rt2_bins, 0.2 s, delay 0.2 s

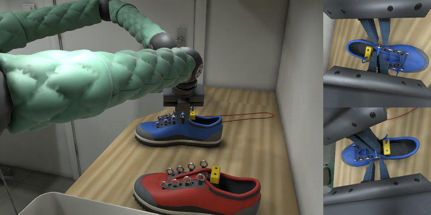R 800 169 114, -6 47 -88, 99 13 0, 14. L 797 217 116, 33 -26 -91, -94 -1 -34, 4. Base. Camera 863 -609 467, -15 91 -38, 99 15 -1

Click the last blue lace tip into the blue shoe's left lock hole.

0 128 128 127 128 128 128 222 128 127 127 128 128 128 254 128 128 128
